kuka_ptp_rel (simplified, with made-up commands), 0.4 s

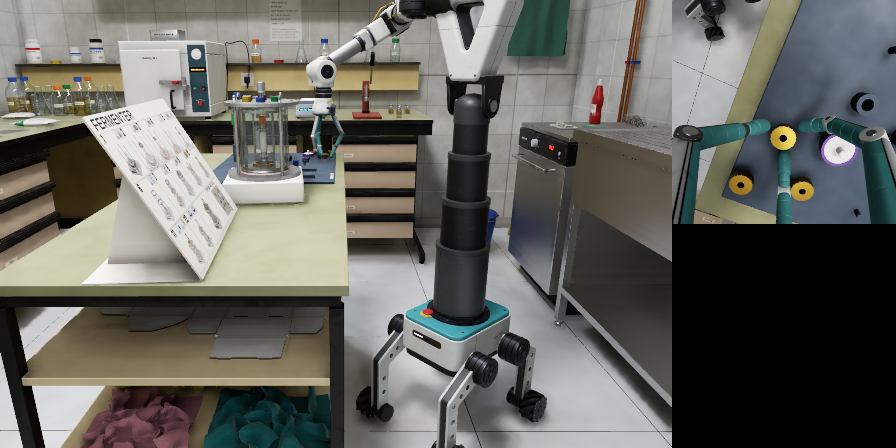R joints 93 131 -124 111 -105 61 -149, 97 -561 841, 0 1 -100, 69 -72 0, 36, tips 0 -25 199, 21 12 199, -21 12 199. Torso joints 455. Base. Camera 1223 870 1157, -61 -74 -30, -77 64 0

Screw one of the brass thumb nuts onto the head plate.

GRIP(23.4)
SET_thumb({thumb_x 0.0, thumb_y 0.5, thumb_z 0.1})
SET_index({index_x -4.2, index_y -2.2, index_z 0.0})
SET_middle({middle_x 3.5, middle_y -2.1, middle_z 0.0})
